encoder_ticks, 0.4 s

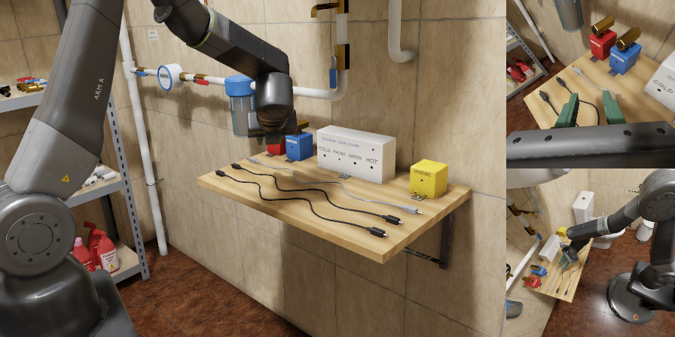R joints -13 39 81 64 43 87, 618 236 112, 33 71 -63, 89 -44 -3, 36. Torso joints 345. Base. Camera 102 -662 445, 43 83 -37, 87 -49 -8
1906,2495,2972,2777,2542,3036,36,345,0,0,2048

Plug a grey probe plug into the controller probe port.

1882,2598,2847,2764,2679,2958,36,345,0,0,2048
